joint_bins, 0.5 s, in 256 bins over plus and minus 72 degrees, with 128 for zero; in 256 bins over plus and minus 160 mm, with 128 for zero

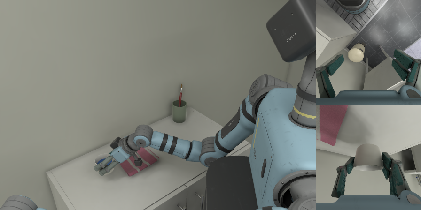R joints 22 9 85 1 -63 10, 571 -291 85, 69 -12 -71, 17 98 0, 69. L joints 65 0 45 0 -110 0, 552 212 190, 0 0 -100, 0 100 0, 120. Torso joints 394. Camera 246 520 871, 12 -84 -53, -99 -13 -2

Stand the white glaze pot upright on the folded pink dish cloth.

111 150 146 137 123 146 127 128 128 128 128 128 128 255 128
